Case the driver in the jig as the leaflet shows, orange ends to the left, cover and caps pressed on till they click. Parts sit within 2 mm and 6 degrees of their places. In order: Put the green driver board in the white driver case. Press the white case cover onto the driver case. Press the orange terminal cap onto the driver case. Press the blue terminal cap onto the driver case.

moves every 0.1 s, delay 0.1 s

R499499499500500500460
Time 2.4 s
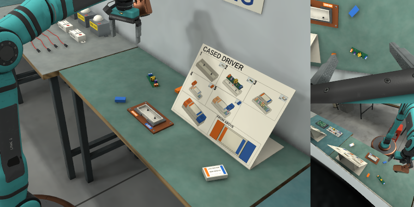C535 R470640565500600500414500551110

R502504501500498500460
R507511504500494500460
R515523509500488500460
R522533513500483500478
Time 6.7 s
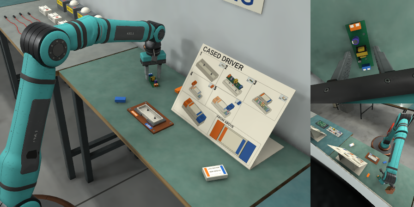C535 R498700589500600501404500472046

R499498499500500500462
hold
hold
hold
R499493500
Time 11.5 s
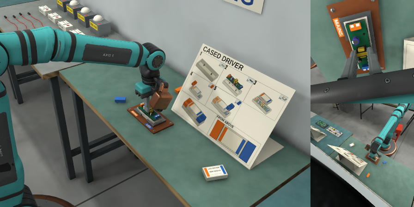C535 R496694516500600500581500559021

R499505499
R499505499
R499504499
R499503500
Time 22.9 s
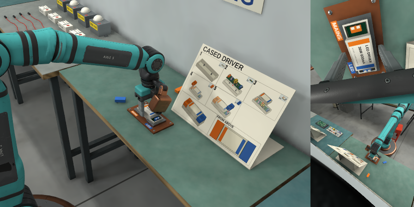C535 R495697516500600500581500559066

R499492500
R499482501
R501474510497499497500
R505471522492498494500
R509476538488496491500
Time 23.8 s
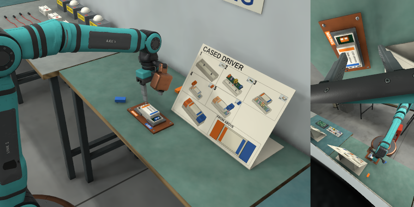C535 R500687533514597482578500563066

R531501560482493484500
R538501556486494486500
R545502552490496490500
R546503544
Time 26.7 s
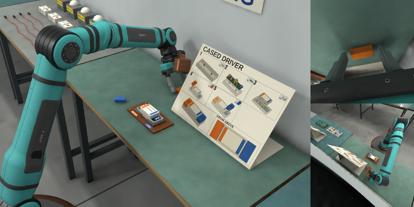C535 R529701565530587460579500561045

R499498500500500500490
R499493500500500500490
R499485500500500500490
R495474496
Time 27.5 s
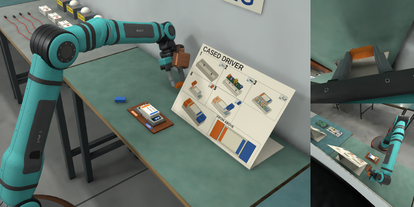C535 R525691561530587460579500561045

R452489458
R450493456500501500500
R450495455
R449496454500501500500
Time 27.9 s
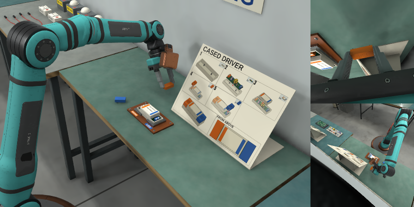C535 R512688550530587460580500560045

R449497454
R452498457
R456501461499501501500
R465506469
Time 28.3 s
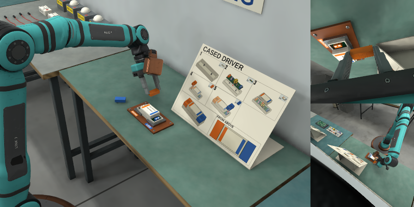C535 R495687535530587460580499560045

R475512478
R485514487500501500500
R492513493
R497510497
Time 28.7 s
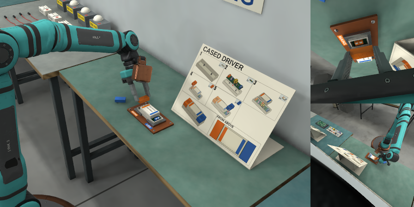C535 R488690528529586459581500559045

hold
R499502499
hold
R499499499
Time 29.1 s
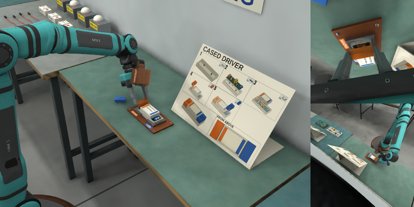C535 R487693527529587459581500559045

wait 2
R500499499
R500500499
R501502498
R501503498
R501503498
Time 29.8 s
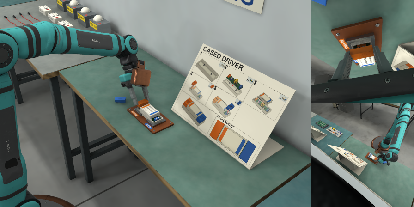C535 R488693527529587459581500559045

R500504499
R500504499
R499505499
R499505499
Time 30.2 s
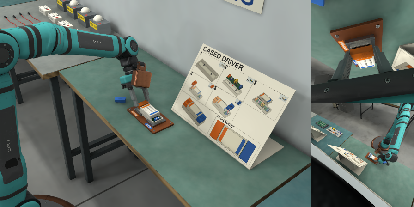C535 R488695527529587459581500559045

R499505499
R499504500
R499505500
R499506500
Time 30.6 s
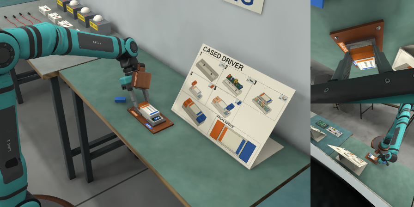C535 R488696527530586459581500559045

R499506500
R499499500
hold
hold
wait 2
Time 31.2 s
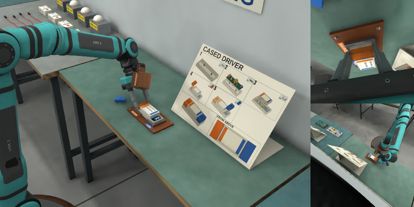C535 R488696527530586459581500559045

hold
R499499499500500500500
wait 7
R499499499500500500521
hold
hold
hold
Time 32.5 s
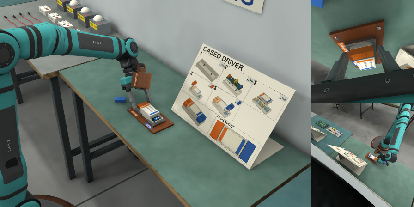C535 R488696527530586459581500559066

R500497500
R499489500
R498480501501502501500
R491474506506508503500
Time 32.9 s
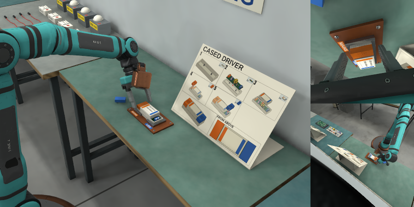C535 R488694527529586459581500558066

R483473512511515506500
R471482521516523508500
R463493528520528510500
R458501533523531509500
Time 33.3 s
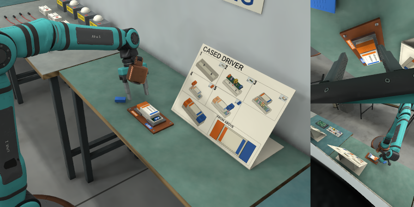C535 R482688531518592466590499544066

R457505535525532508500
R460506533524530506500
R466505529521526504500
R474504522516520502500
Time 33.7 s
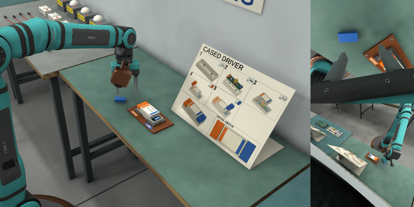C535 R470690541503599487599499512066

R482502516512514501500
R489501509507508501500
R494500505504504501500
hold
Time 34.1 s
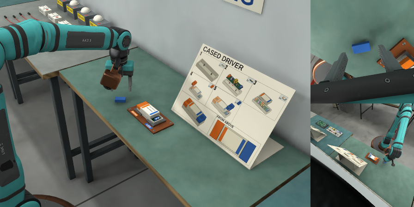C535 R464691547500600499600500496066

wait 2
R499499499
R499500498
R498502494
R497506490
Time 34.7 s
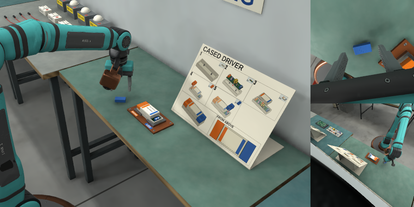C535 R464691547500600500600500496066

R497514490
R498522493500499500500
R499524496
R499522498
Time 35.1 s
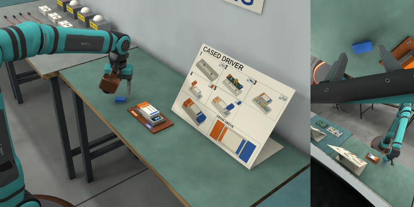C535 R463696544500600500600500496066

R499517498
R499512499
hold
hold
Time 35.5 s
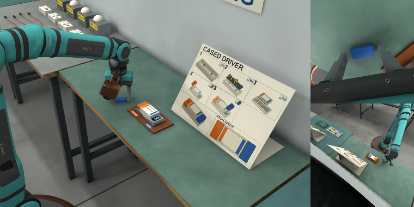C535 R463701544500600500600500497066

hold
hold
R500499500500500500460
R500499500500500500460
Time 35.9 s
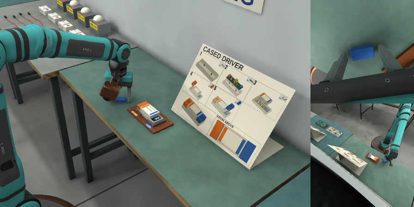C535 R463702544500600500600500497066

R500499499500500500460
R499499499500500500490
R499497499500500500490
R499490499500500500490
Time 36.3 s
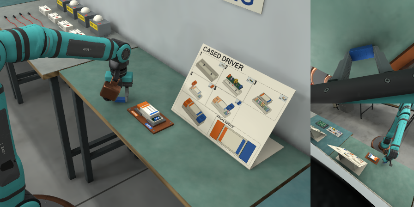C535 R463702544500600500600500497045

R501480498
R506470493500496499500
R514465485500491499500
R526468474500485500500
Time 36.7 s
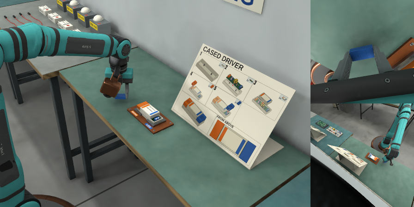C535 R465695542500600500600500500045

R536477464500482500500
R543486458500480500500
R545492455500479500500
R546495454500478499500
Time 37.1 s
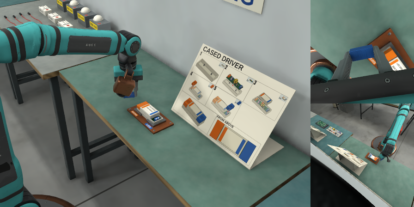C535 R477689531499600500598501521045

R547496453500478499500
R547496453499479499500
R546497454499479499500
R543500457499481499500
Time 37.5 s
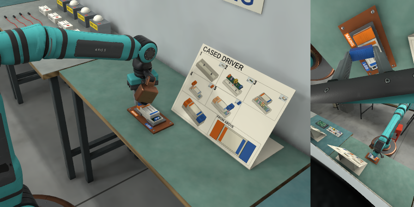C535 R490688518499600501591500541045

R537503463500483499500
R527509472500487499500
R517514482
R509515490499495499500
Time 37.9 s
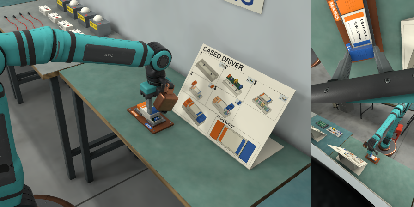C535 R502690507500600501582500557045

R503512495
R500507498
R499503499
hold
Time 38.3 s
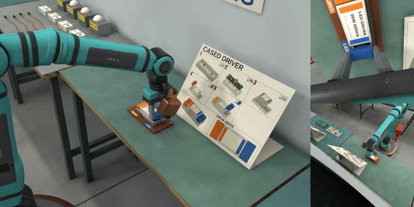C535 R503694505500600500581500559045

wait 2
R499499500
R499500501
R498501502
R498502502
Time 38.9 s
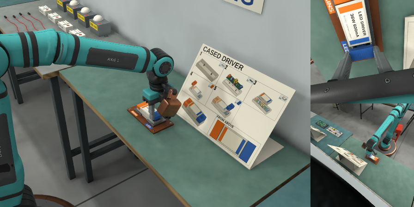C535 R503694506500600500581500559045

R497503502
R498504501
R498504501
R499505500
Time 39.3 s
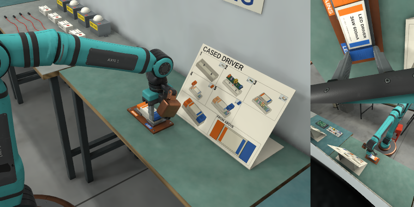C535 R503695506500600500581500559045

R499505500
R499505500
R499505500
R499505500
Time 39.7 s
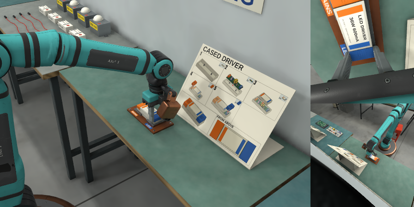C535 R503697506500600500581500559045

R499506500
R499507500
R499508500
R499499500
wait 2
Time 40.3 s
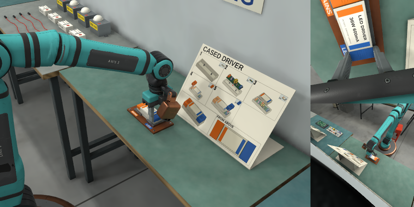C535 R503697506500600500581500559045

hold
hold
hold
R499499500500500500525
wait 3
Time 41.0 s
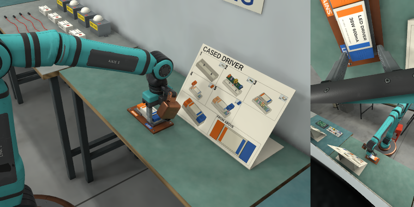C535 R503697506500600500581500559070

R499493499
R499484499
R496472502
R492461508
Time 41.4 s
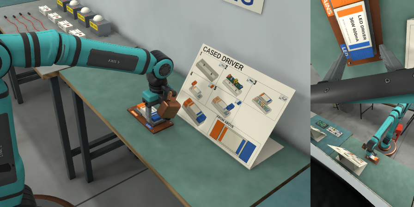C535 R503695506500600500581500559070

R486453517
R479450527
R476453532
R476459532
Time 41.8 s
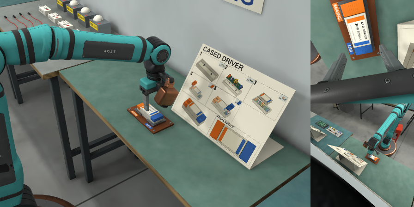C535 R498681512500600500581500559070

R479467526
R484475520501500500500
R489483512
R494490507
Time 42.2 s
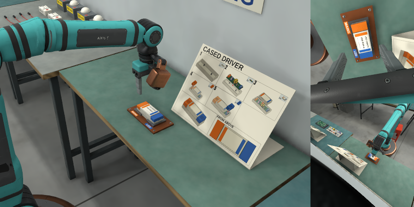C535 R493672520500600499581500559070

hold
hold
hold
hold
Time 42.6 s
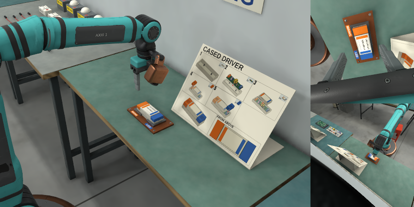C535 R492669521500600500581500559070

hold
hold
hold
hold
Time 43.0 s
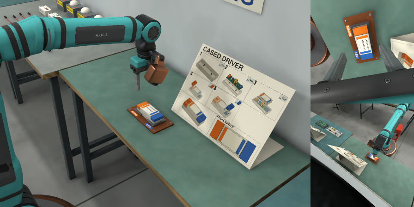C535 R492669521500600500581500559070

hold
hold
hold
hold
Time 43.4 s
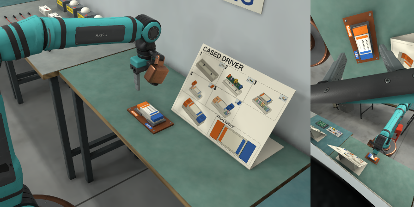C535 R492670521500600500581500559070

done
